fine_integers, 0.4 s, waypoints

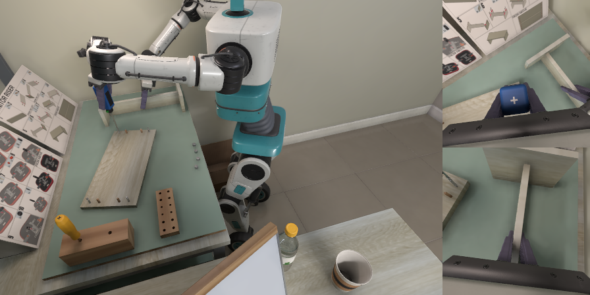R 597 -104 799, 30 17 -94, 50 -87 0, 16. L 615 120 955, 31 1 -95, 7 -100 1, 42. Base. Camera -105 863 1534, 20 -69 -69, -97 -25 -4
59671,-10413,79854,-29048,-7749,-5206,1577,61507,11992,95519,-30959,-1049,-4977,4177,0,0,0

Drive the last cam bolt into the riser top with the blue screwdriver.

59633,-10398,79852,-29003,-7733,-5156,0,61399,12091,94934,-30936,-1023,-4870,3198,-17,-5,1
